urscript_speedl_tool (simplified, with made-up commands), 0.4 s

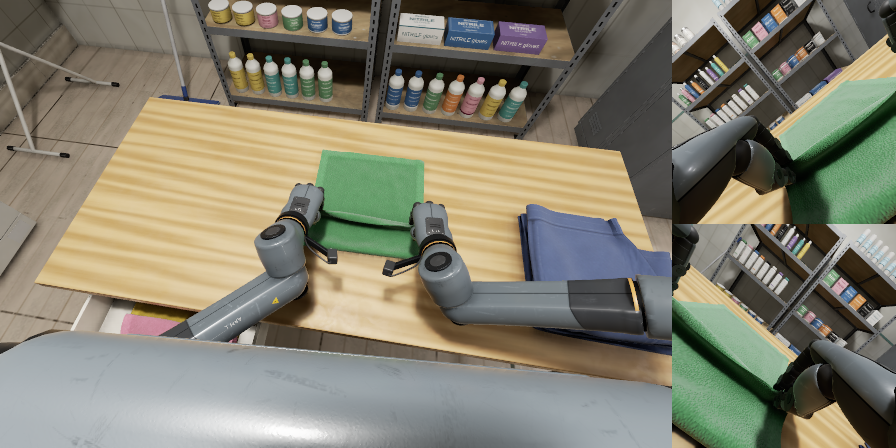R 181 640 341, 6 92 38, 8 -38 92, 0, tips 15 36 125, 24 52 125, 6 53 126, -13 48 121. L -46 638 381, 7 93 37, -20 38 -91, 1, tips 16 -35 125, 24 -53 126, 6 -54 126, -13 -47 121. Base. Head 5 62. Camera 1483, 0 88 47, 100 0 0

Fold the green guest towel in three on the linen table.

right: speedl(in_tool([-0.002, -0.002, -0.010, -0.43, -0.03, 0.00]), a=5)
right: rq_move(255)
right: set_thumb([0.000, 0.000, 0.000])
right: set_index([0.000, 0.000, 0.000])
right: set_middle([0.000, 0.000, 0.000])
right: set_ring([0.000, 0.000, 0.000])
left: speedl(in_tool([0.001, 0.004, -0.008, 0.43, -0.01, 0.01]), a=5)
left: rq_move(255)
left: set_thumb([0.000, 0.000, 0.000])
left: set_index([0.000, 0.000, 0.000])
left: set_middle([0.000, 0.000, 0.000])
left: set_ring([0.000, 0.000, 0.000])
set_base([0.000, 0.000, 0.000])
set_head([0.00, 0.00])
